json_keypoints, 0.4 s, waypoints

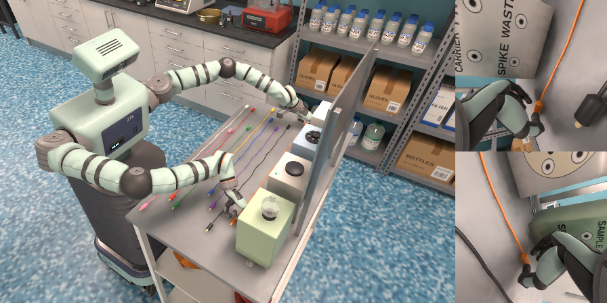R 612 -10 12, 0 -50 -86, 100 -1 0, 12, tips 14 22 91, 14 57 92, 5 37 62. L 615 643 13, 0 51 -86, -100 0 0, 12, tips 14 -22 90, 14 -57 91, 5 -36 62. Base. Camera 892 -504 864, -39 62 -68, 84 54 1
{"right": {"points": [612.9, 50.7, 115.3, 596.5, -9.5, 11.6, 628.2, -10.0, 11.7], "thumb": [14.1, 22.4, 90.7], "index": [14.4, 56.6, 91.6], "middle": [4.9, 36.8, 62.2]}, "left": {"points": [615.4, 582.6, 116.5, 599.0, 643.4, 13.0, 630.8, 643.5, 13.0], "thumb": [14.1, -22.0, 90.2], "index": [14.5, -56.5, 91.5], "middle": [5.0, -36.2, 62.3]}, "base": [0.0, 0.0, 0.000]}

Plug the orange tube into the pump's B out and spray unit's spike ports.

{"right": {"points": [612.1, 50.4, 100.8, 595.7, -9.8, -2.9, 627.5, -10.2, -2.8], "thumb": [14.0, 22.6, 90.7], "index": [14.0, 56.5, 91.6], "middle": [4.8, 37.0, 61.7]}, "left": {"points": [614.5, 581.8, 101.4, 598.0, 642.5, -2.1, 630.1, 642.7, -2.1], "thumb": [14.1, -21.8, 90.3], "index": [14.0, -56.8, 91.9], "middle": [5.0, -36.1, 61.5]}, "base": [0.1, -0.1, 0.000]}
